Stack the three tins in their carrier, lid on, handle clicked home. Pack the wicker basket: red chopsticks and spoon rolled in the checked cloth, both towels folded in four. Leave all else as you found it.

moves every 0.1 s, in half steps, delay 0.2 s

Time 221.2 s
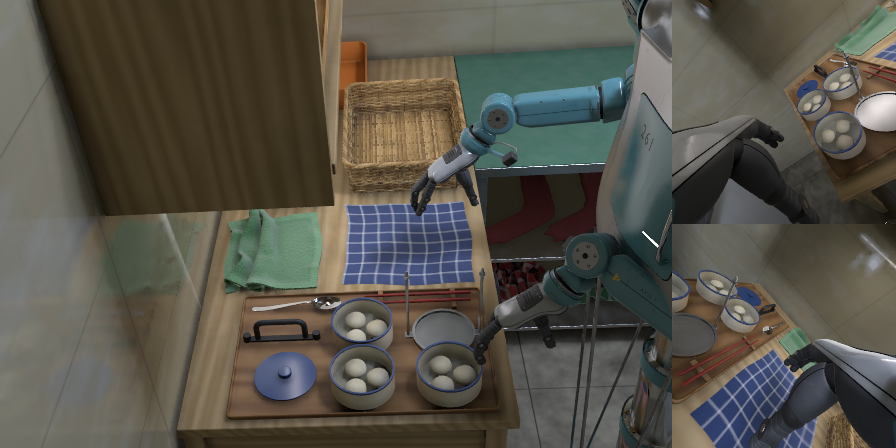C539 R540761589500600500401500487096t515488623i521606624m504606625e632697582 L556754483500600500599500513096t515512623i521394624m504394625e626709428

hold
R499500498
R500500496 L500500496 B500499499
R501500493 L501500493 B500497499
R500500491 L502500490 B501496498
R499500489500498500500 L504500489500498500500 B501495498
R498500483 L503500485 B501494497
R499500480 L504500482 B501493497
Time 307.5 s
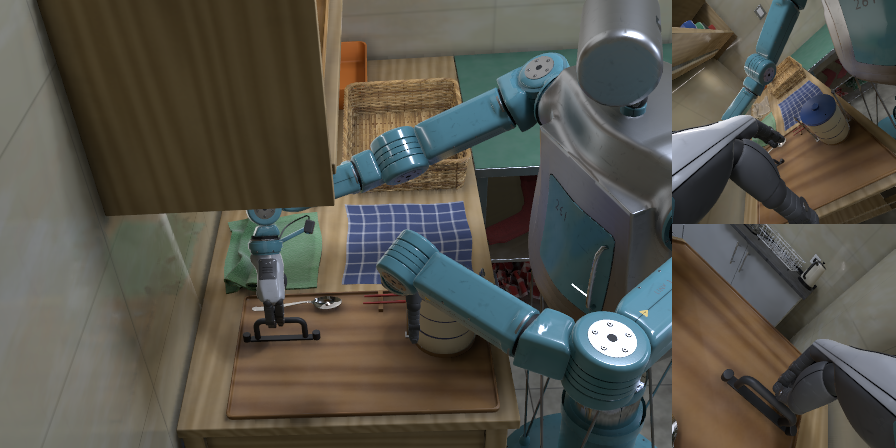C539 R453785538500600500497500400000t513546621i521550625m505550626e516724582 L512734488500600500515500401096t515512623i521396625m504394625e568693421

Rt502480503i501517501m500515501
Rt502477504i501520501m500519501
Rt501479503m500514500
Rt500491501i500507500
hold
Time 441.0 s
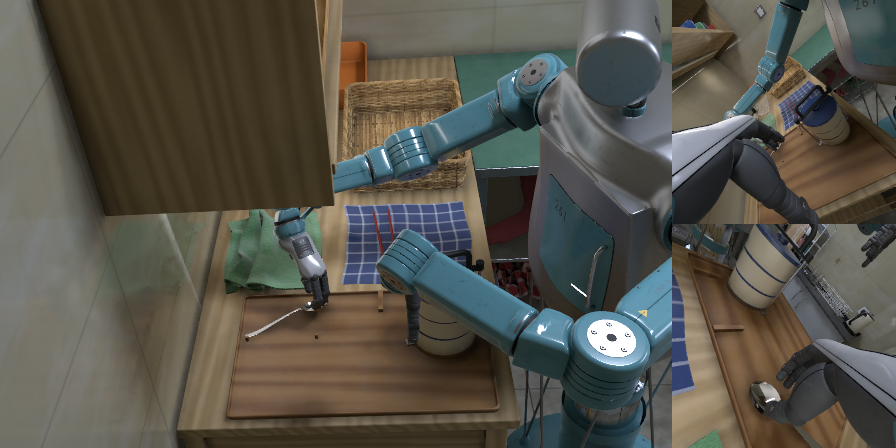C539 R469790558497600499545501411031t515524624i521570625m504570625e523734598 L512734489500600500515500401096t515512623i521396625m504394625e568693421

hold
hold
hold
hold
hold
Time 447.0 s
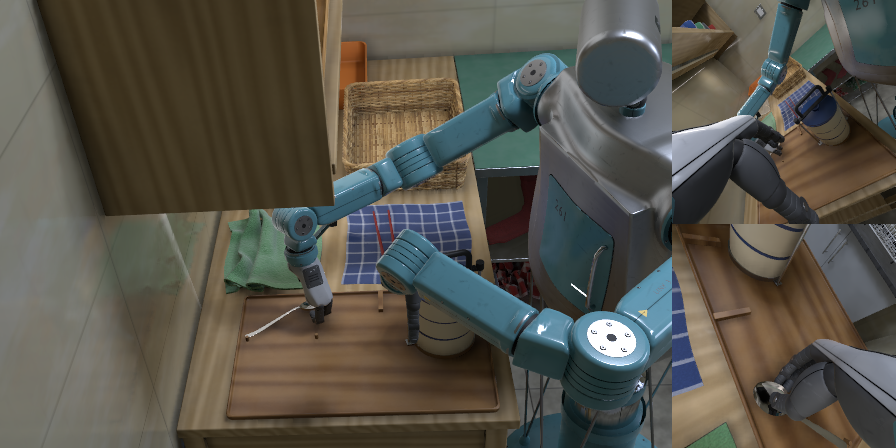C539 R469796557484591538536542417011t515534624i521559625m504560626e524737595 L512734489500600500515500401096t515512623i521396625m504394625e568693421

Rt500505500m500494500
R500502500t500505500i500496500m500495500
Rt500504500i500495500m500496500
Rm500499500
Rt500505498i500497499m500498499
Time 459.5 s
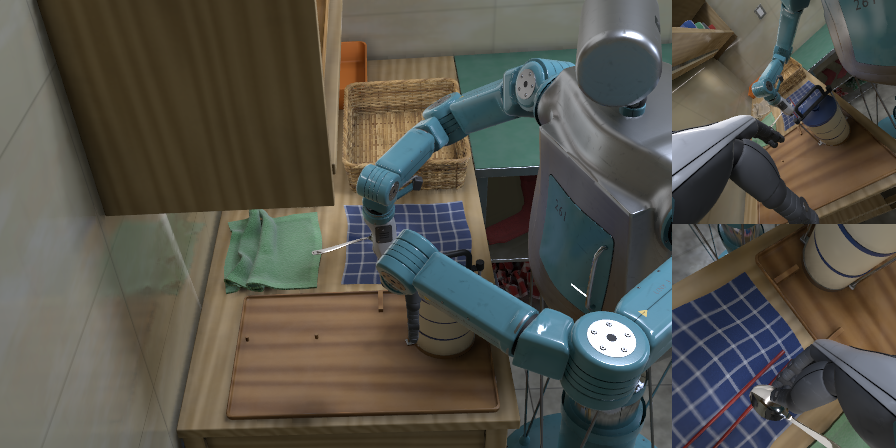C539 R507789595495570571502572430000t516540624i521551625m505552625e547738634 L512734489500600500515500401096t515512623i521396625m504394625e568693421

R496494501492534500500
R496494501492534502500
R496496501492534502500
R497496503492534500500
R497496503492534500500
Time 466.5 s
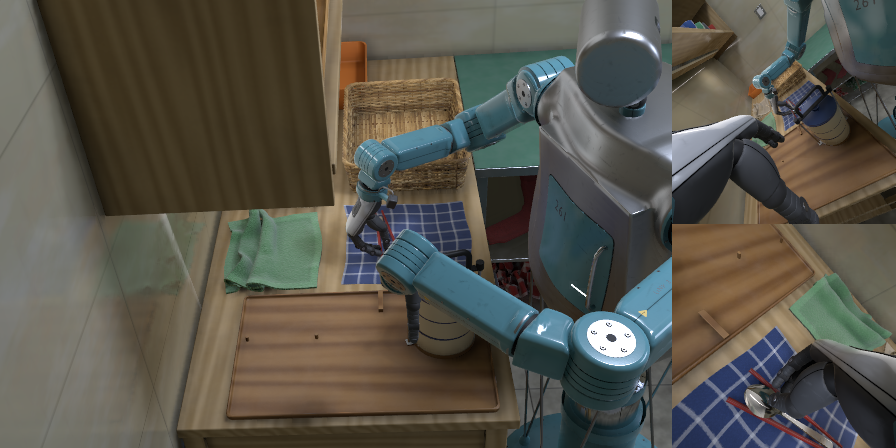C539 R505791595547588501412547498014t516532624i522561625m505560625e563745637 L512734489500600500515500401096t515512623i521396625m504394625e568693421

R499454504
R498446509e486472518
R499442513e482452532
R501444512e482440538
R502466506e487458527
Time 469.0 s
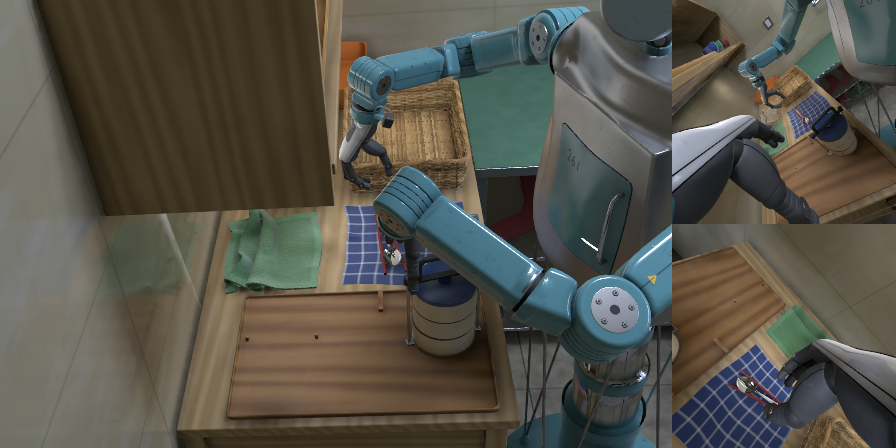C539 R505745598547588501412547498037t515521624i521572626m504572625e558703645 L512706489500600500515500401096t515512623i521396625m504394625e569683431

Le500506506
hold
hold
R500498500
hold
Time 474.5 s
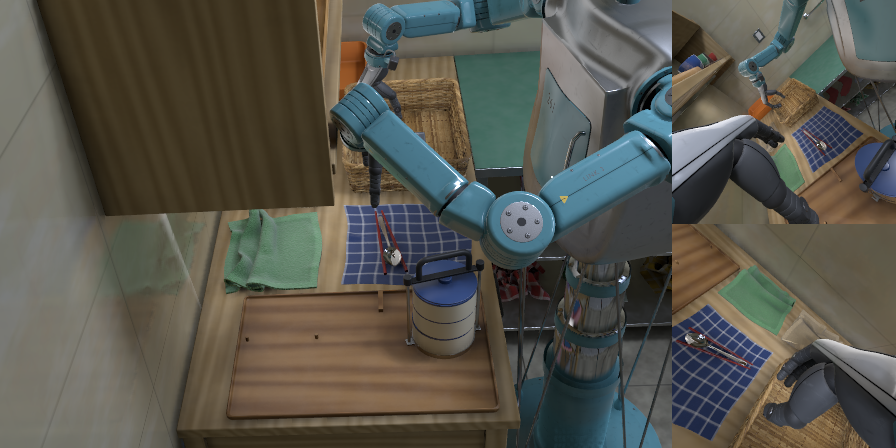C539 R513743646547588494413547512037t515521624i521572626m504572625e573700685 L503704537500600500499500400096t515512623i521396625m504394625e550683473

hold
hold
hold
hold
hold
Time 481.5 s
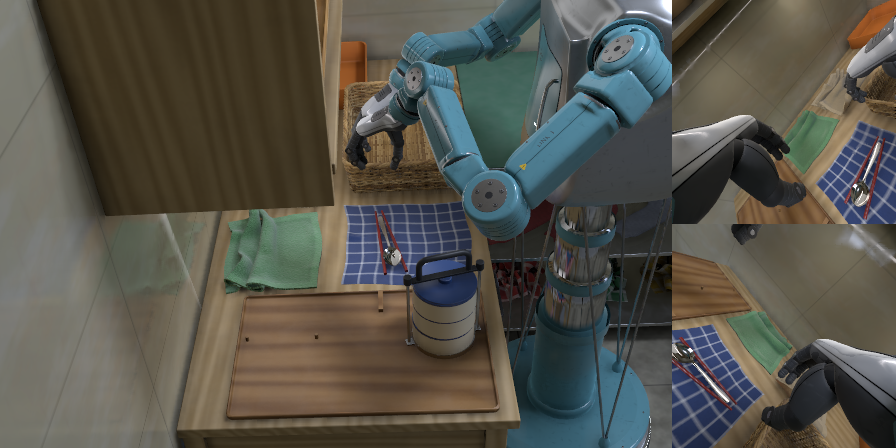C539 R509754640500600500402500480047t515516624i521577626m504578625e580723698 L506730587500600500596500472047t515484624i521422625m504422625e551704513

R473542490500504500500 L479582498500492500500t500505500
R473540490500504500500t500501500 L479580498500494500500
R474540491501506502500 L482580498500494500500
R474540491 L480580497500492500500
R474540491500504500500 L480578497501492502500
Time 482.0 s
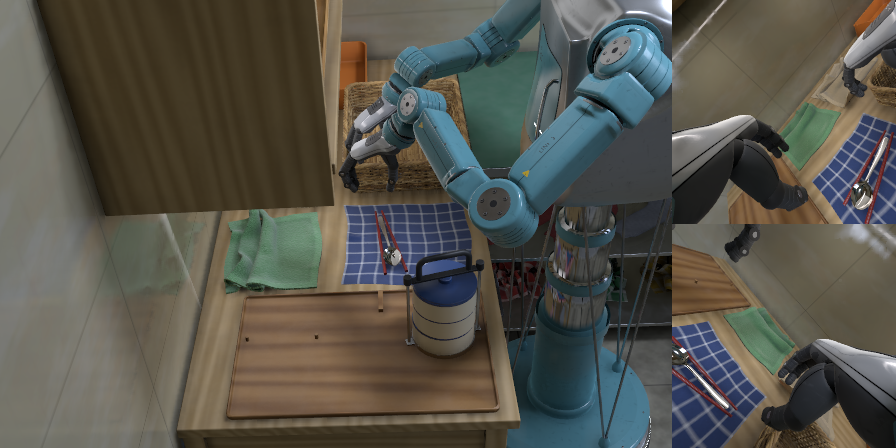C539 R503763638500600500401500483046t515516624i521577626m504577625e579726692 L502748587501600500597499477056t515489624i521418625m504418625e556711515

R474540491500504500500 L482578498501494502500e510518515
R479542495500504500500 L484574499
R484542499 L484568499500498500500
R487542499498502501500 L486566500500498500500
R488542501 L486564500
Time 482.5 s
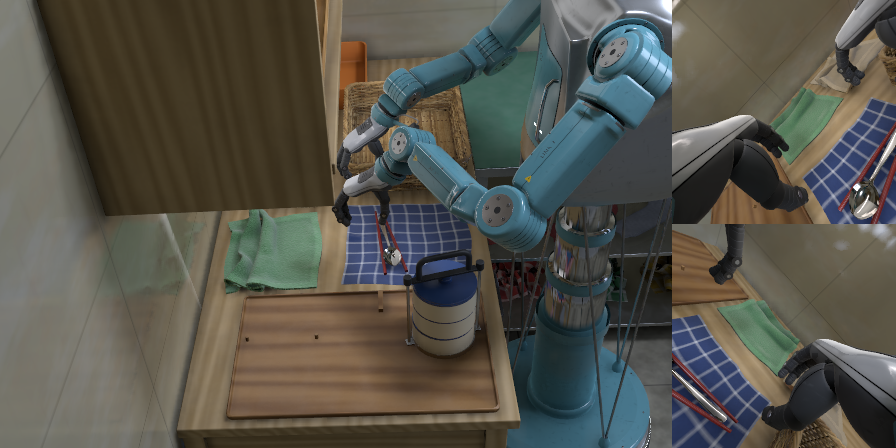C539 R497774636501600501401501487046t515517624i521577626m504577625e577727686 L497768586501600500598500482057t515489624i521417625m504418625e559716519

R488544501500502500500 L488566501500498503500
R488540501 L490562500
R493524500 L493538500
R497508500 L497514500500500500500
hold
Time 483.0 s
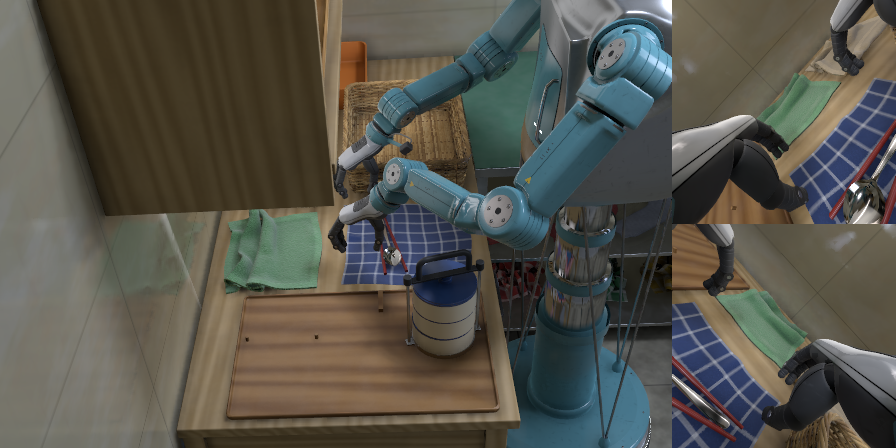C539 R494785637501600500401501488046t515517624i521577626m504577625e576728682 L493785586500600500599500483057t515489624i521417625m504418625e561720525

hold
hold
R500522500 L499520498
R500542500 L499540498
R500552500 L500552500e502508520
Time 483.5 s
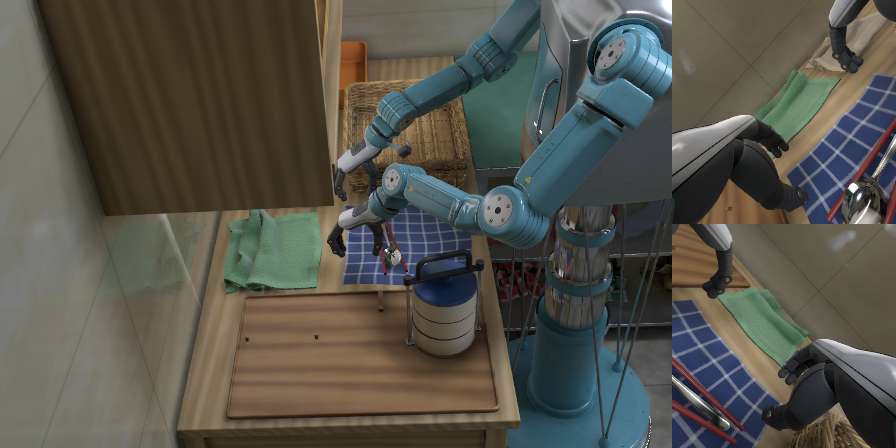C539 R493785636500600500401500488046t515517624i521577626m504577625e576728682 L493786586500600500599500483057t515489624i521417625m504418625e561720526

R500548500 L498548501e500506520
R500534500 L498534501
R500520500 L500520500
R500512500 L500512500
R500512500 L500512500
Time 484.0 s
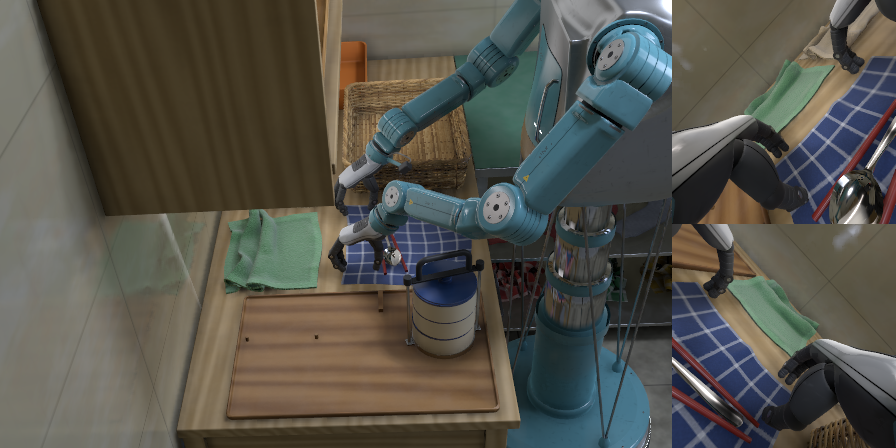C539 R493797636500600500401500488046t515517624i521577626m504577625e576729678 L493797586500600500599500483057t515489624i521417625m504418625e561722530

L500508500
hold
Rm500501500 Lm500499500
hold
hold
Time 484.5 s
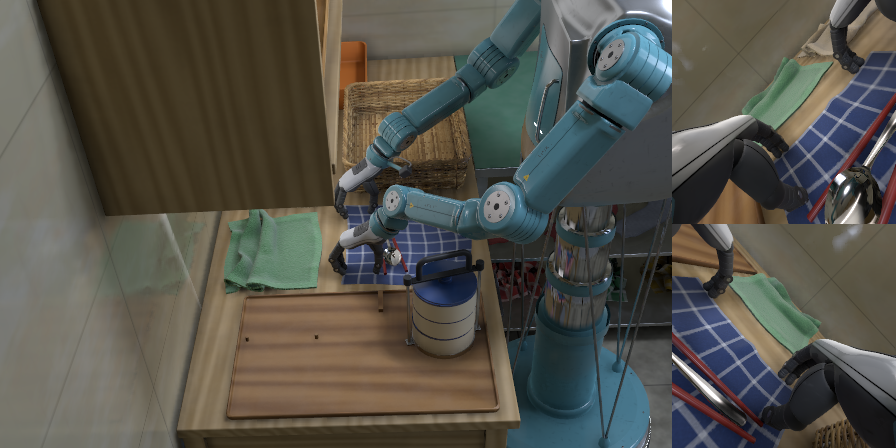C539 R493798636500600500401500488045t515517624i521577626m504577625e576729677 L493798586500600500599500483057t515489624i521417625m504418625e562722531

R501502502t500504500i500497500m500499500 L502502499t500495500i500503500m500501500
R503502500t501514498i500490498m500496499 L504502499t501485499i500509500m500504500
R503502500t501523495i500484497m500492499 L506502498t502476496i499515498m500508499
R503502500t502525493i500483496m500490498 Lt502474494i499517497m500510498
R503500500t501519494i500487497m500491498 L504502499t501479495i500516497m500511499
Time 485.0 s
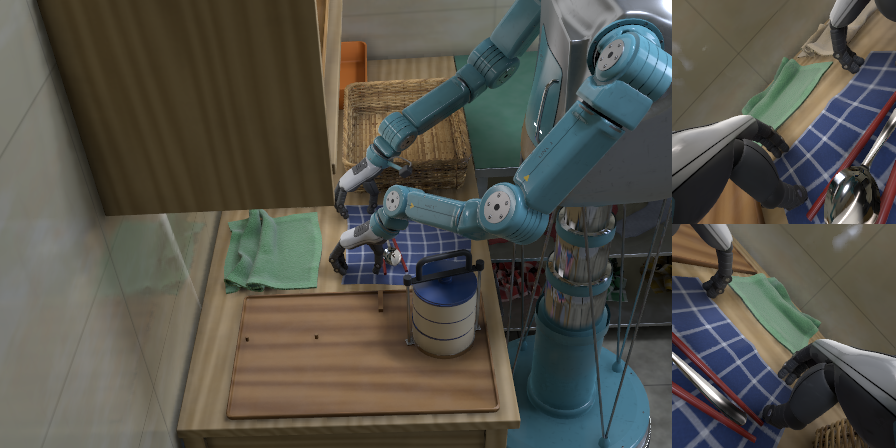C539 R494799636500600500401500488034t516524623i521571625m504575624e576730678 L493798586500600500599500483045t515481624i521422625m504420625e562723530

R506500501t501509498m500493499 L504500499t499512503i501496501m500500501
Rt498480506i500511503m500503502 L504498499m500499502
R503500500t498481507i500510504m500503503 L504498499t499515504i500493502m500499502
R503500500t498483505i500509503 L504500499i500498501
R504500499t499497501i500501501m500499501 L504502499t500494499i500502500
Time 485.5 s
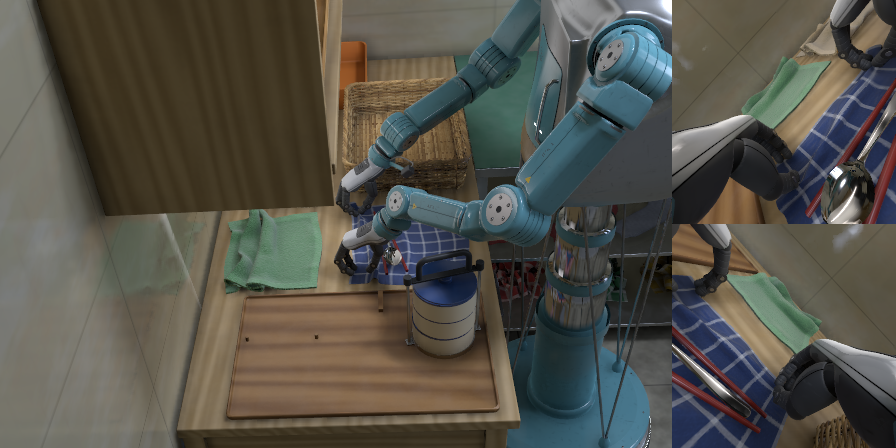C539 R495799637500600500401500488014t516535622i521563623m504566624e577730678 L495799586500600500599500483032t516475624i521429625m504427625e563723529

R506502501i500499500m500498500 L504502499t501484497i500509499m500503499
Rt500504500i500498500m500497500 L506502498t502476493i499514496m500506497
R504502502t501507499i500498500m500499500 L506502498t502478493i499515496m500508498
R504502502t502516496i500492498m500496499 L504500499t501485495i500511497m500507499
Rt502524491i499486495m500493497 Li500506499
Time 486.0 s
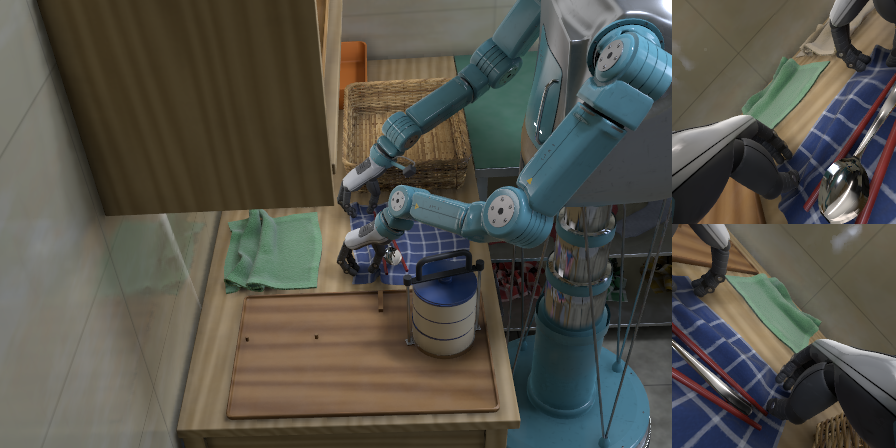C539 R496798636500600500401500488022t515529624i521566625m504566625e578730679 L496799586500600500599500483007t517458620i521440623m504433623e564723529

Rt502519493 Lt498519506i501492503m500498502
Rt499488503i500505502m500502501
Rt499483505i501507503
Rt499482505i501508503 Li500496501
R500500500t499493502i501505502
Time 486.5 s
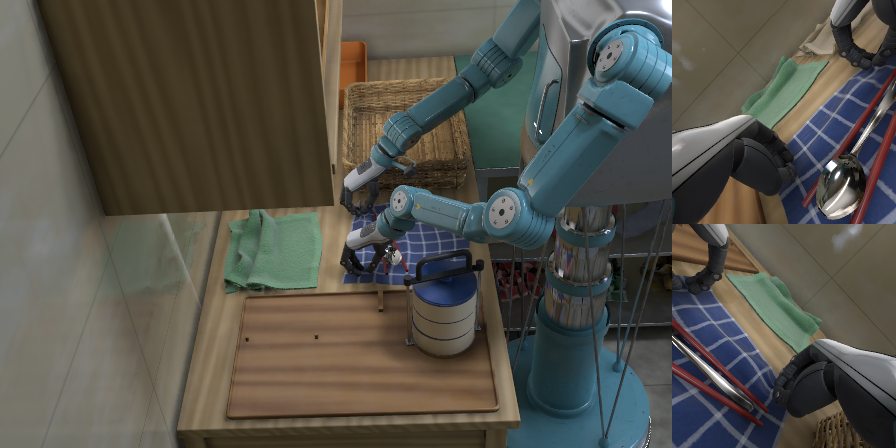C539 R496799637500600500401500488006t516540622i520559624m504561624e578730679 L497799586500600500599500483017t515468623i521437625m504435625e564723528

Li500498501
R500500500
Rt500503500i500499500m500498501
Ri500498499m500498500 Li500498500
Rt500504499i500496499m500497500
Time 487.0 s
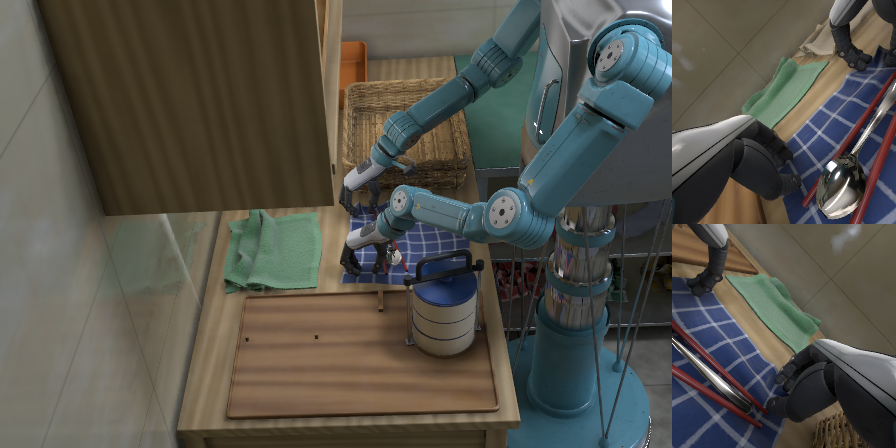C539 R496798637500600500401500488021t515528625i521565626m504564625e578730679 L497798586500600500599500483022t515472624i521435625m504434625e564723528

R503500500t501508498i500494499m500498499 Li500497500
Rt501516495i499490497m500496498
Rt502521492i499487495m500494497
Rt501514495i499491497
Rt502514494i499490496m500496498
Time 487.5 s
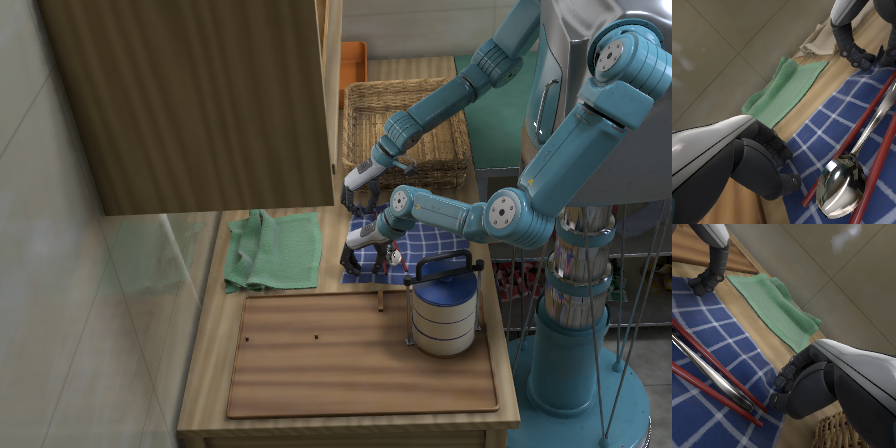C539 R496798637500600500401500488001t516541622i521555624m504559624e579730679 L497798586500600500599500483023t515472624i521434625m504434625e564723528

Rt502513494i499488495m500497499 Li499499501
R503502500t502512494m501497499
hold
R503500500t503512495i500488495m500496499
hold
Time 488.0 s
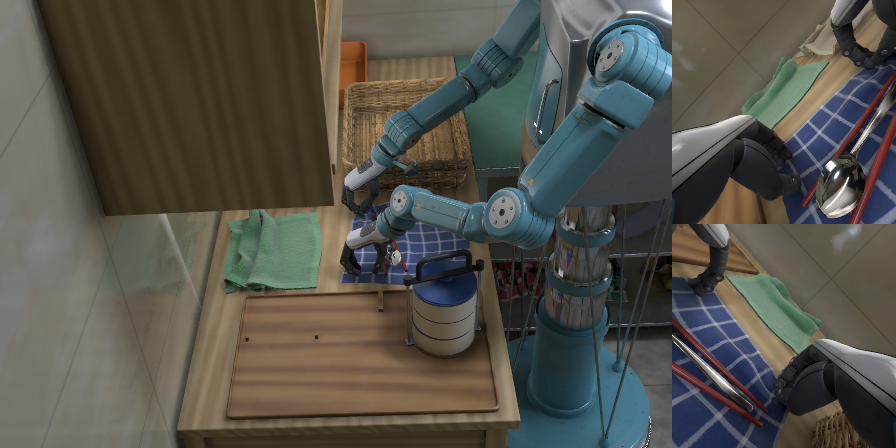C539 R497798637500600500401500488000t515547620i520554623m504556622e579730679 L497798586500600500599500483023t515472624i520434626m504434625e564723528

Rm500496499 Li501499500
R503502500t503513494
Ri498488495m501495499
hold
Ri499487495
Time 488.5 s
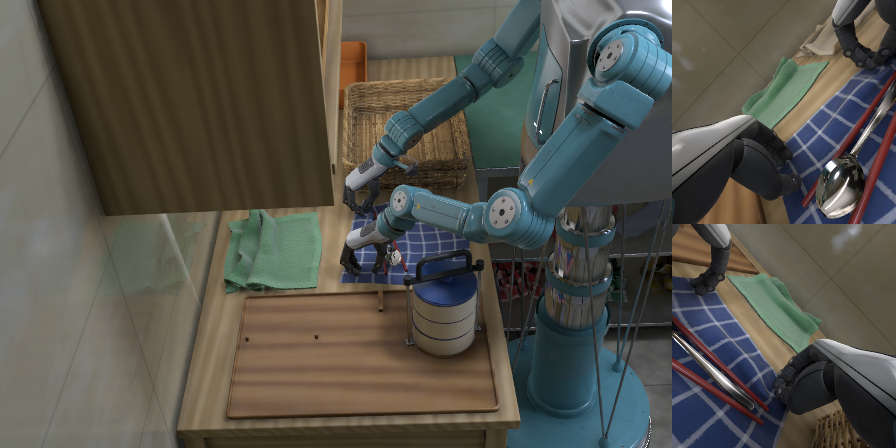C539 R497798637500600500401500488000t515548620i522554624m504555623e579731680 L496798586500600500599500483023t515472624i521434625m504434625e564723528

Rm500495498
Rt503514494i499486494
Ri498487494
hold
Ri500486494
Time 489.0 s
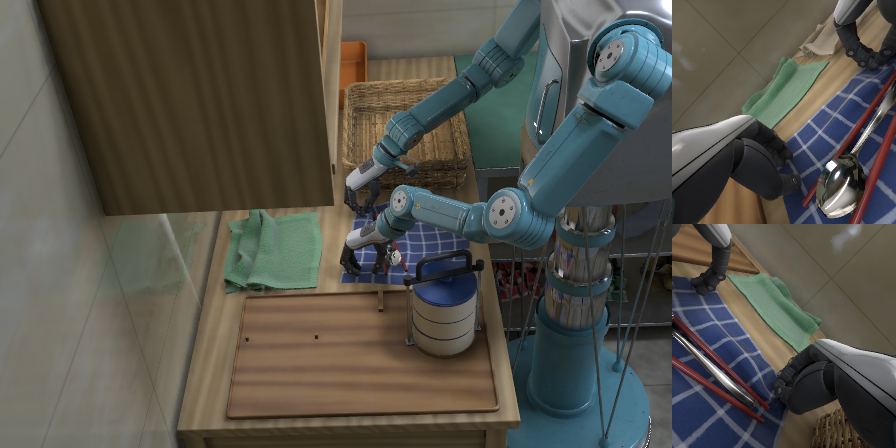C539 R497798637500600500401500488000t515548620i521554624m504555624e579731680 L496798586500600500599500483023t515472624i521434625m504434625e564723528

hold
Rm501494498
Rt503514493
R500496500m500494497 L500498500i500500501
R502492499t503515493 L500492500t500501500i500499500m500499500
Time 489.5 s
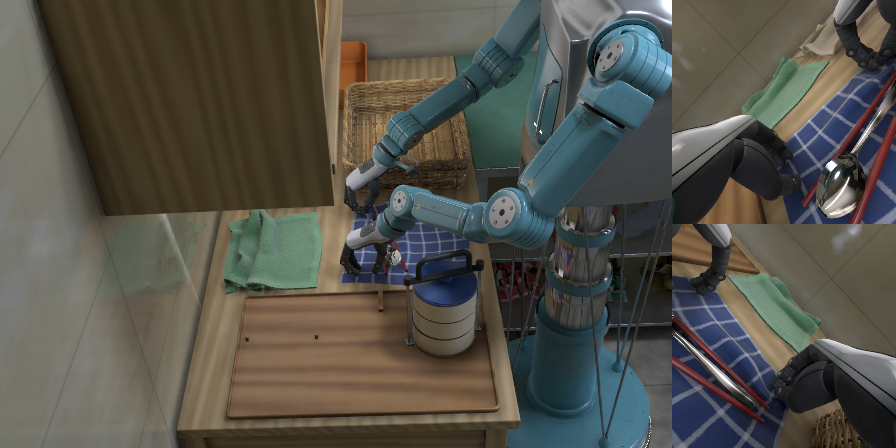C539 R497798637500600500401500488000t515548621i522553624m504555624e579731680 L496798586500600500599500483023t515472624i521434625m504434625e564723528

R503488500 L497490500t500507500i500493500m500493500
R503488500 L492490499t500510500i500491499m500491500
R503490500 L489494498t500508500
R502490499i497486494 L488496497t500501500i500500499m500499500
R503488500 L489496498t500503500i500497500m500497500
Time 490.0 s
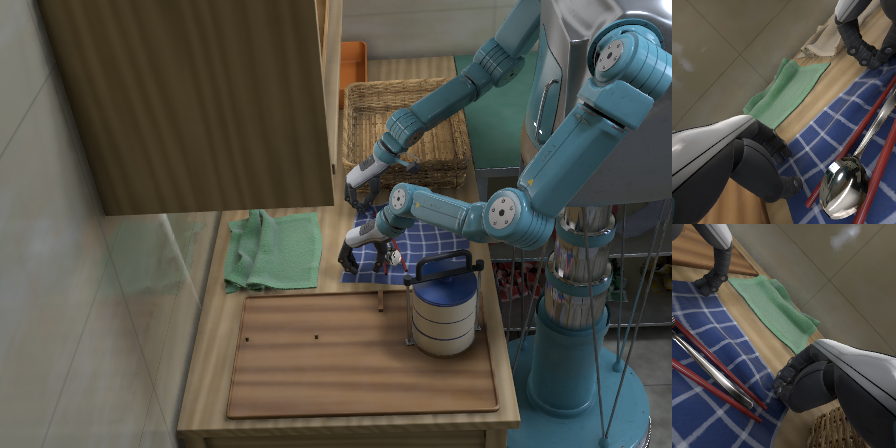C539 R498796637500600500401500488000t515549620i522553624m504554624e580731681 L496797585500600500599500483037t515479624i521427625m504427625e563723528

R503488500 L490496500t500509500i500492500m500491500
R503490500i500484493 L493498500t500512500i500488500m500488500
R503490500 L493500500
R502492499 L493502500i500496500
R500496500 L493500500
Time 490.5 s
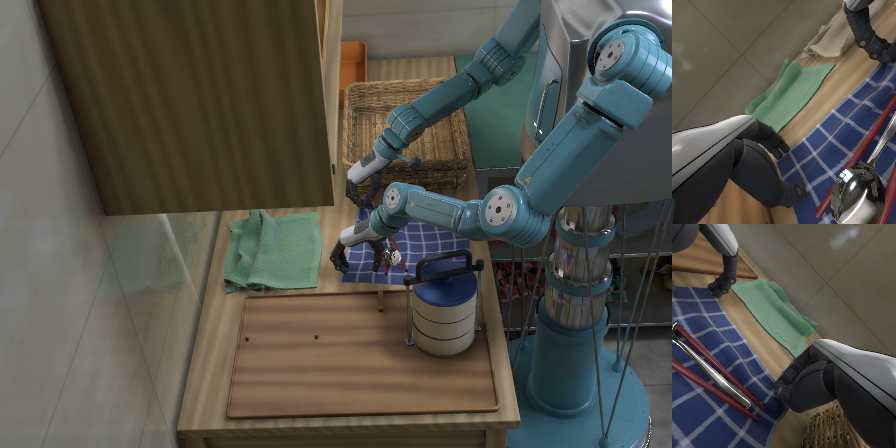C539 R499793637500600500401500488000t514549620i519555625m503554624e581730682 L493796585500600500599500483057t515489624i521417625m504417625e562722529

Rm501494497 L496500501
hold
hold
hold
hold
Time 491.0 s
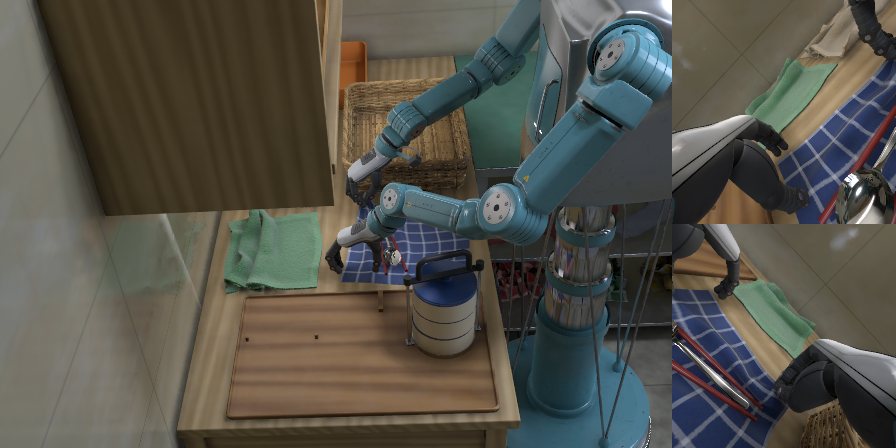C539 R499792637500600500401500488000t514549620i519555625m504555624e581730682 L492796585500600500599500483062t515492624i521415625m504414625e561722529

L500504500
L500508500
L500510500
L500510500
L500510500
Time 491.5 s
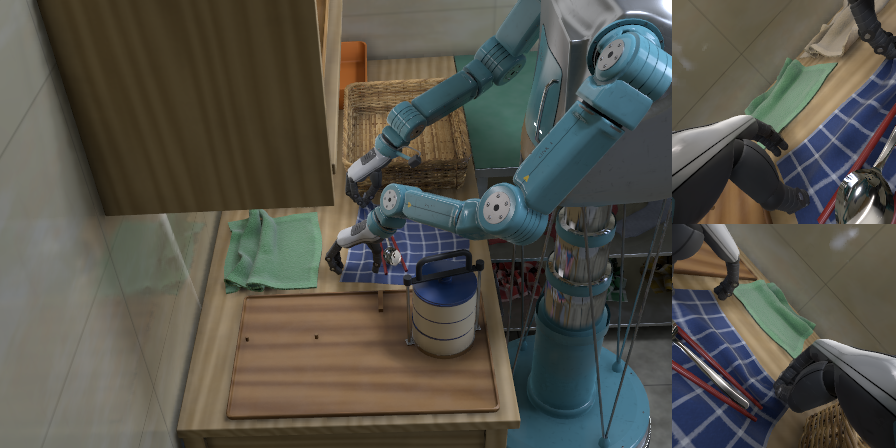C539 R499792637500600500401500488000t514549620i519555625m504555624e581730682 L492797585500600500599500483062t515492624i521415625m504414625e561722530

L500510500
hold
Lt500498500i500501500
L502504499i500502500m500502500
L504504499t501496500i500503500m500503500
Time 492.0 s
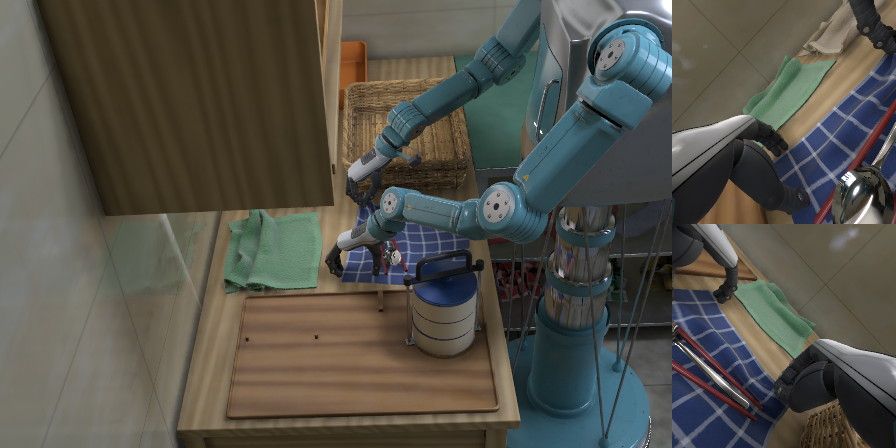C539 R499792637500600500401500488000t514549620i519555625m504555624e581730682 L492799585500600500599500483063t515492624i521415625m504415625e561722531

Lt501493500i500504500m500502500
L506504498t501483499i500510500m500505500
Lt502474496i499516498m500508499
L505504497t502473495i499517498m500510499
Li500514498m500510499
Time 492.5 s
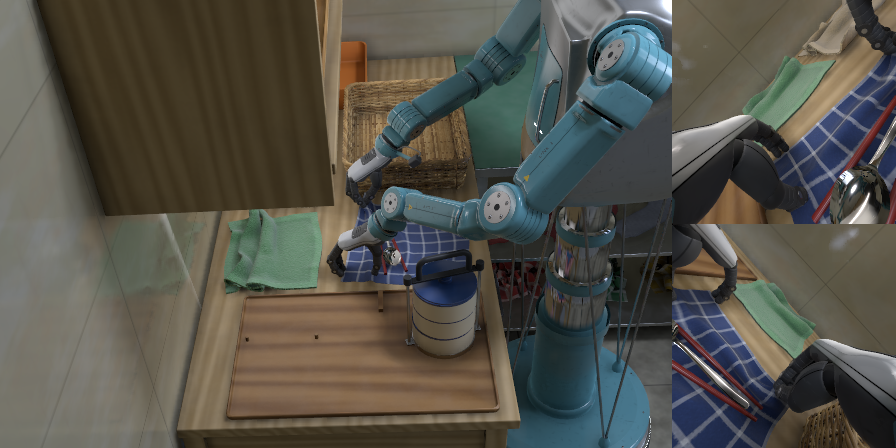C539 R499792637500600500401500488000t514549620i519555625m504555624e581730682 L493799585500600500599500483047t515482624i521422625m504419625e562723530

L503502498t500493499i500507499
L504502499t499504501i500499500m500503500
L504502499t499513504i500492502m500499501
L504500499t499518504i500489502m500496501
L504502499t499513503i501492502m500498502
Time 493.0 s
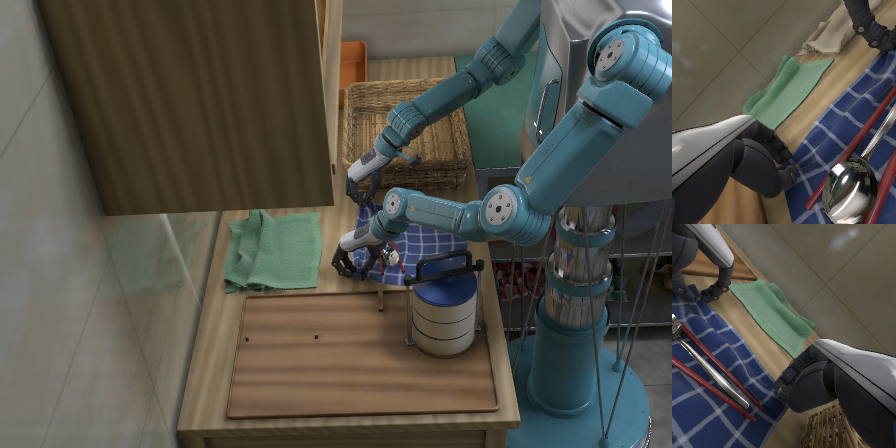C539 R499792637500600500401500488000t514549620i519555625m504555624e581730682 L493799585500600500599500483016t516463621i521436623m504429624e563723530

Lt499510502i501494501
L504504499t500504502i500500501m500502501
L506504498t500498500i500501500m500501500
L506506498t501492499i500505499m500502499
L506506498t501484496i500511498m500505498
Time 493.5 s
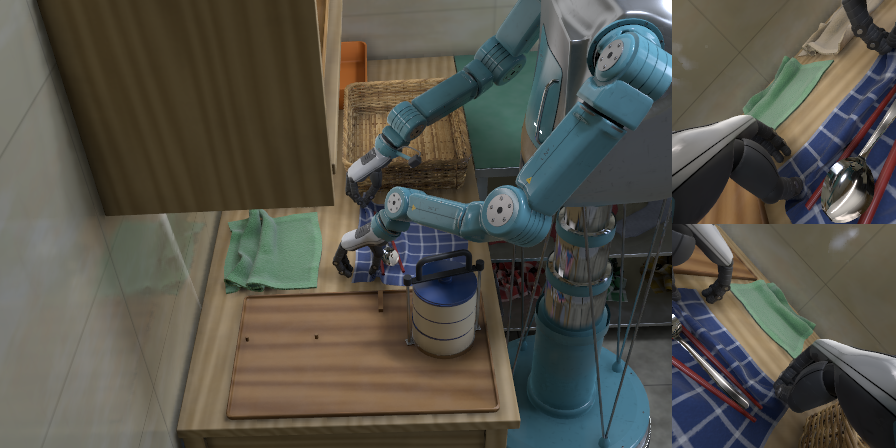C539 R499792637500600500401500488000t514549620i519555625m504555624e581730682 L494798585500600500599500483034t515476624i521427626m504428626e563723529

Lt501484496i499511498
L503504498t502480493i499513496m500507498
L504502499t502485495i499511497m500507499
Lt501493498i500506499
Lt500499500i500502500m500502500
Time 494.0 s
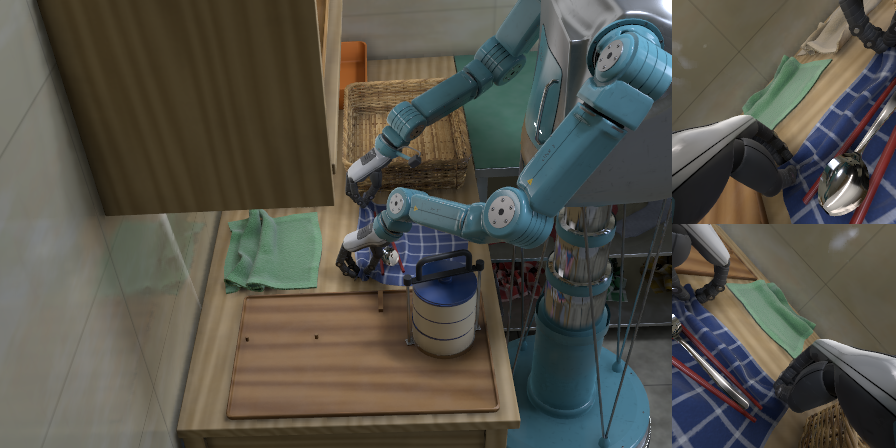C539 R499792637500600500401500488000t514549620i519555625m504555624e581730682 L495799584500600500599500483003t517456619i520442622m504434623e564723528

Lt500502502i500501501m500500501
Lt499504502i500499501m500499501
Lt499505502i500498501m500499501
Lt499504502m500500501
Lt500504502
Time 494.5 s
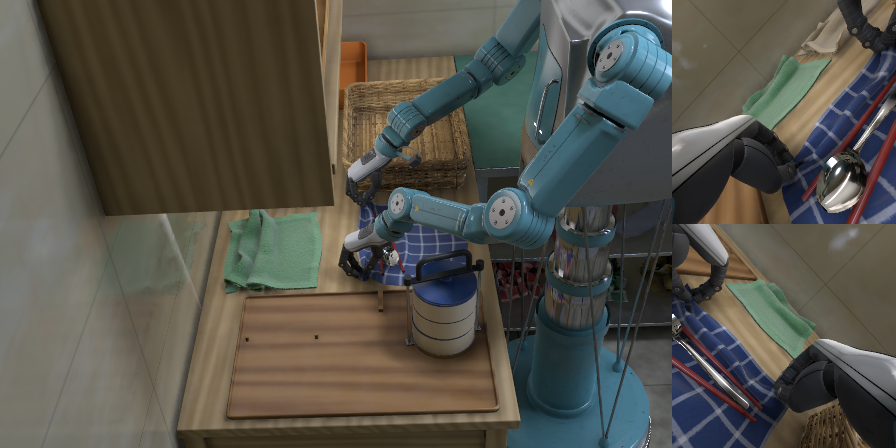C539 R499792637500600500401500488000t514549620i519555625m504555624e581730682 L495799584500600500599500483003t516458621i520442624m504437624e564723528

Lt500503502i501497501m500499501
Lt500503501
hold
hold
Lt500503501
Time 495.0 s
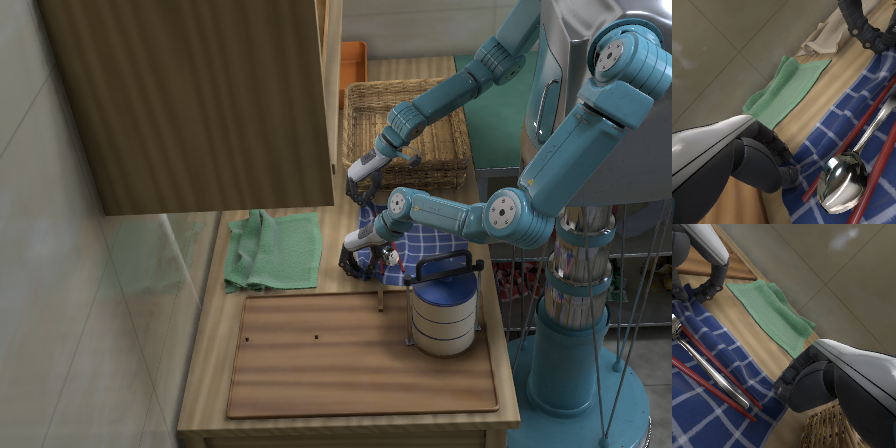C539 R499792637500600500401500488000t514549620i519555625m504555624e581730682 L495799585500600500599500483008t516461623i521439624m504437625e564723528

Lt500505501i500498501
Lt500508501i500497501
L502504499t500508501m500499500
Lt500507501i500497500
Lt500506501i500497500
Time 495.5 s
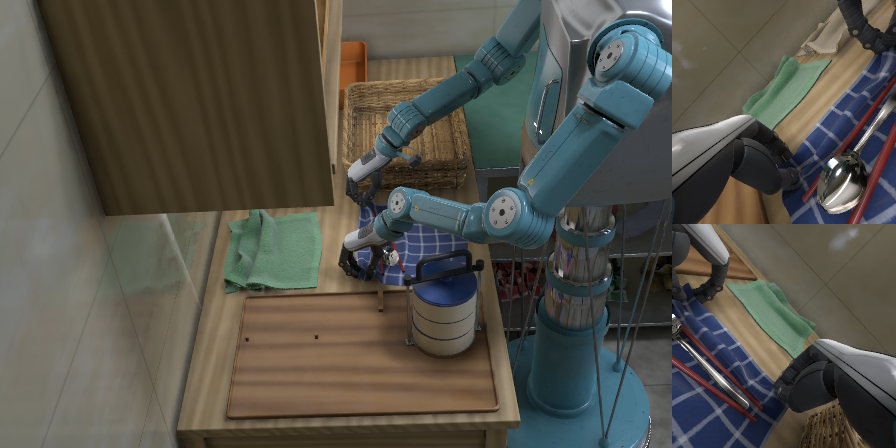C539 R499792637500600500401500488000t514549620i519555625m504555624e581730682 L495799585500600500599500483013t515466623i521438625m504437625e564723528

L502504499t500500501i499500500
L503504498t501490497i499508498m500503499
Lt502480494i499514496m500506498
L502504499t502477491i500515495m500508497
Lt501486494i500509497
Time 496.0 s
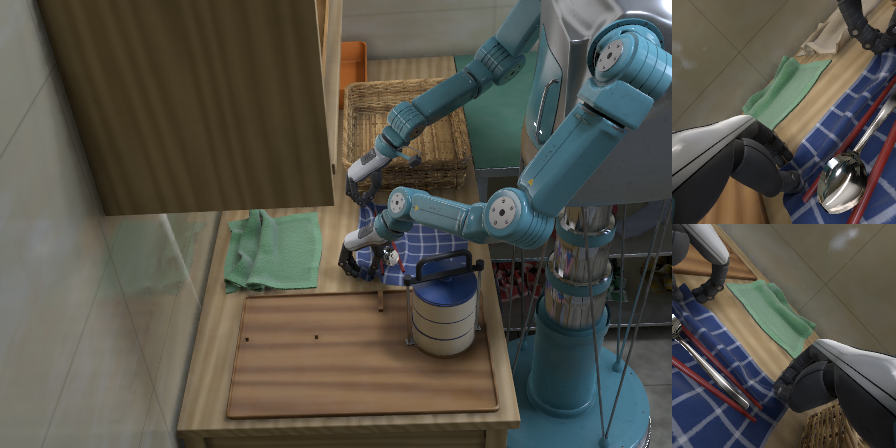C539 R499792637500600500401500488000t514549620i519555625m504555624e581730682 L496799584500600500599500483009t516463623i520441624m504437624e564723528

Lt501490496i500507498m500502500
Lt501486495i499510497m500502500
Lt501485494i499511496m500503500
L502500499t501484493i499513495m500504499
Lt502483493i500514495m500504499
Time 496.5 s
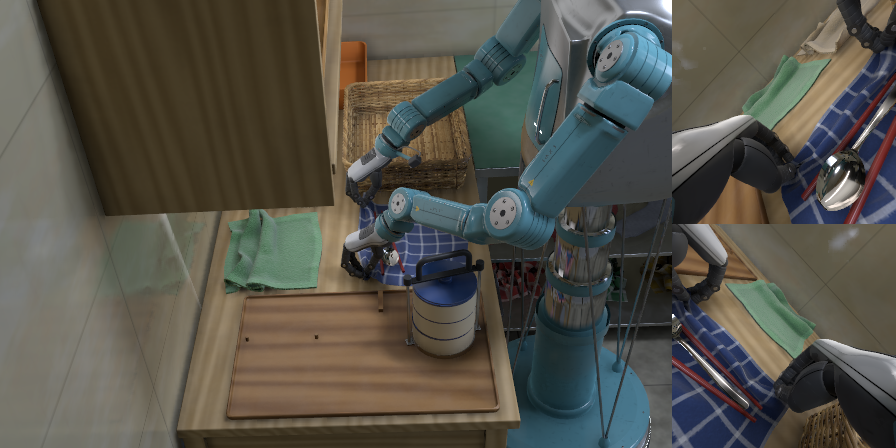C539 R499792637500600500401500488000t514549620i519555625m504555624e581730682 L496799584500600500599500483000t516457622i521444624m504444623e564724528

L502500499m500504499
Lt502482492
L503502500i498515494m500504499
Lt501481492
Li499516494
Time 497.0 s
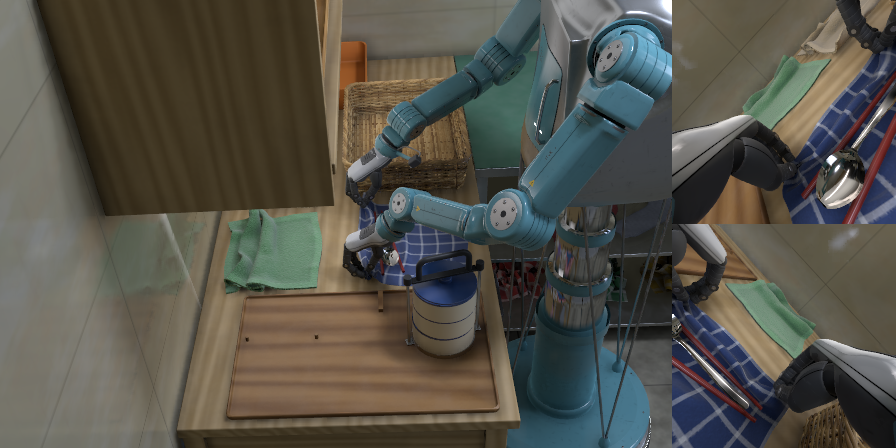C539 R499792637500600500401500488000t514549620i519555625m504555624e581730682 L496799584500600500599500483000t517457622i522444624m504447623e564724528

Li500516494
Lt502480491i500517493m501504498
Li498517493
hold
hold
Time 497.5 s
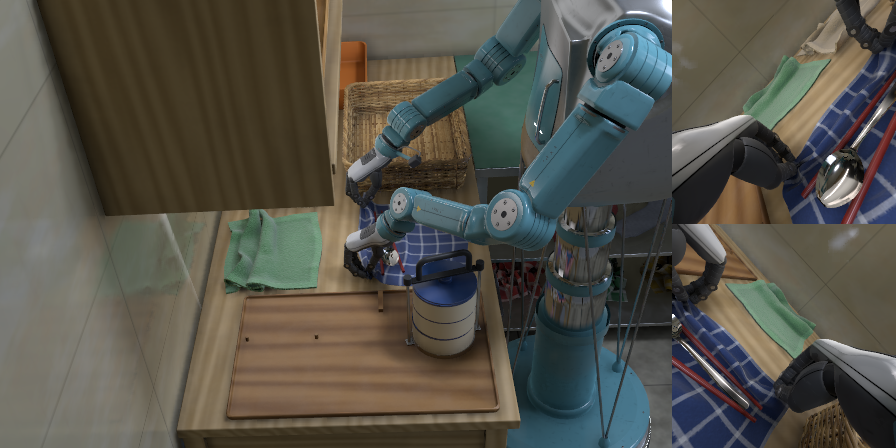C539 R499792637500600500401500488000t514549620i519555625m504555624e581730682 L496799584500600500599500483000t518457623i523444625m504449622e564724527

L500498500
L502492499
L502488499
L503488500
L503488500
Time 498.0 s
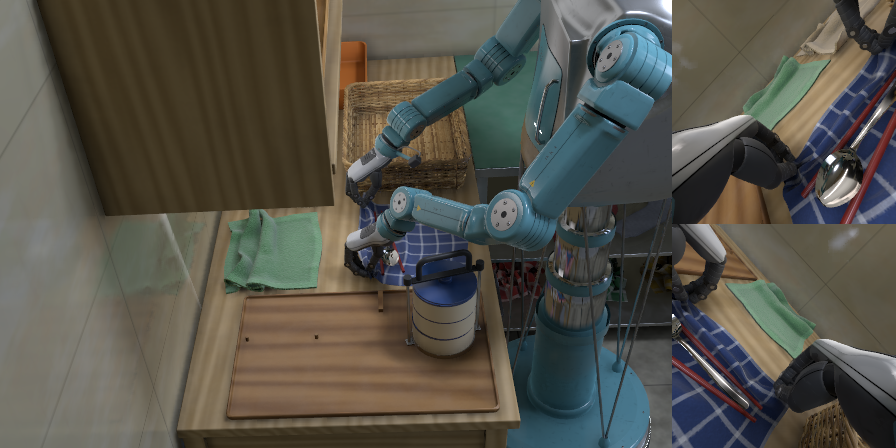C539 R499792637500600500401500488000t514549620i519555625m504555624e581730682 L497798584500600500599500483000t517457623i522444625m505449622e564723527

L503486500
L503486500
L504486499
L506486501
L506488501
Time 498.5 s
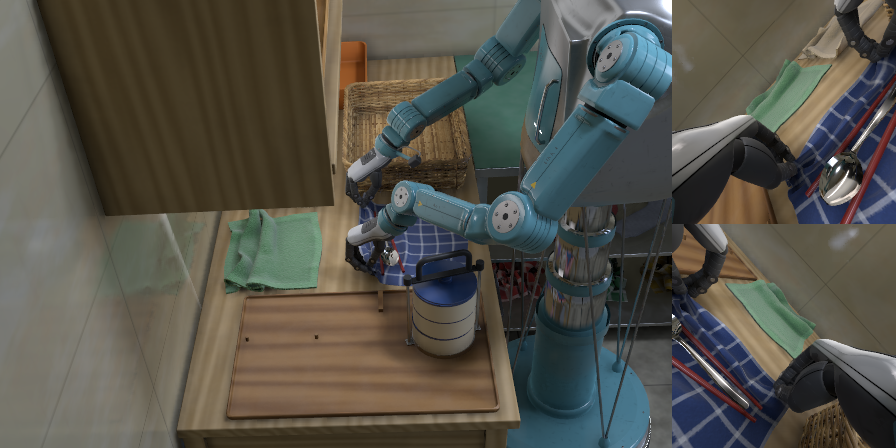C539 R499792637500600500401500488000t514549620i519555625m504555624e581730682 L497794584500600500599500483000t517457623i522444625m505449622e565723525

hold
L500498500
hold
hold
hold
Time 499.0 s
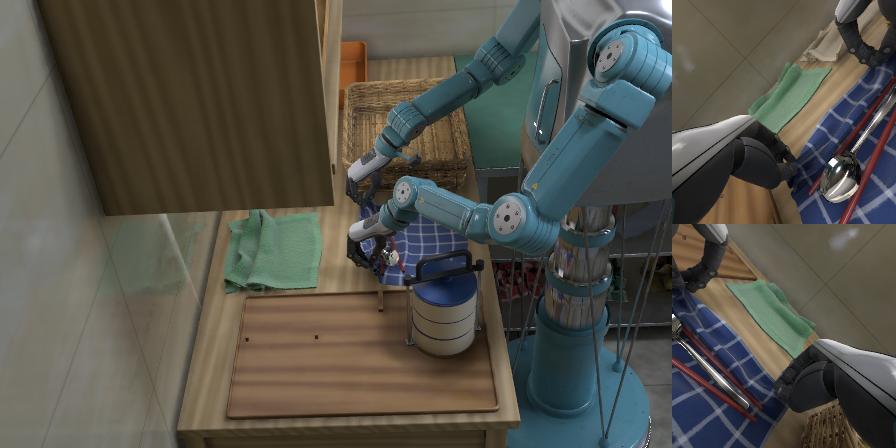C539 R499792637500600500401500488000t514549620i519555625m504555624e581730682 L498792584500600500599500483000t517457623i522444625m505449622e565723524

R504496499500500503500 L504496499501500502500
R508492501 L509490499501500504500e502498486
R510490503499500506500 L512488496501500504500
R508490504499500506500 L512488496501500504500
R508490504499502506500 L513490498501500504500
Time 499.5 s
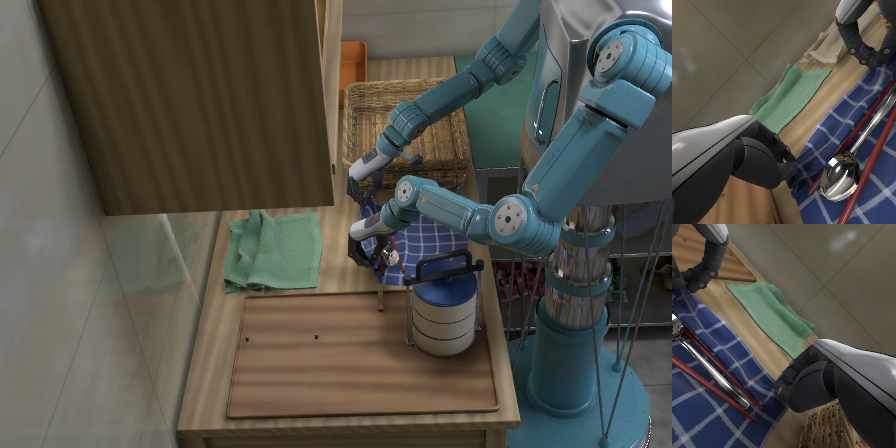C539 R500791637499600500401499488000t514549620i519555625m504555624e583731684 L499791584498600500599502483000t517457623i522444625m505449622e565723521

R510490503 L512490499501500504500
R513494501501500504500 L514494500501500504500
R514496502499500506500 L518496497501500504500
R516498501499500506500 L519496496501500504500
R516500501501500504500 L519496496501500504500
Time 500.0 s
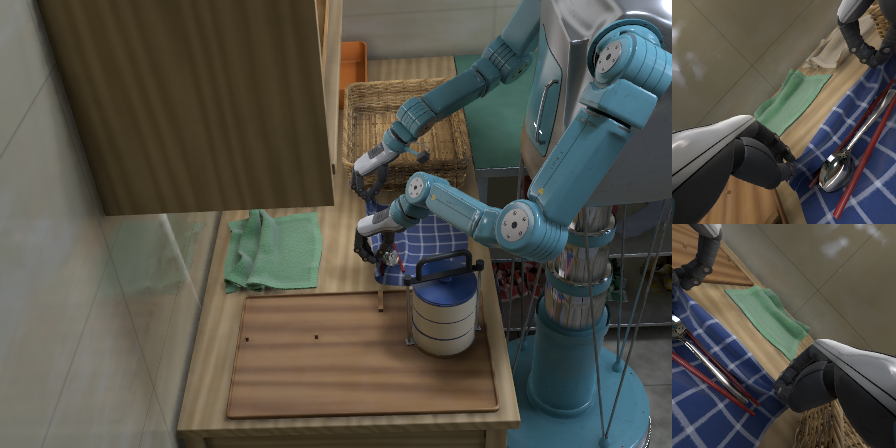C539 R502789638494600499401494489000t514549620i519555625m504555624e587732686 L503788584494600501598506483000t517457623i522444625m505449622e569724518

R516500501501500504500 L519498499501500504500
R517500503498500504500 L519498499501500504500
R516502501499500506500 L520502498501500504500
R517506500 L520506498501500504500
R517508500501500504500 L522508499501500504500m500503499
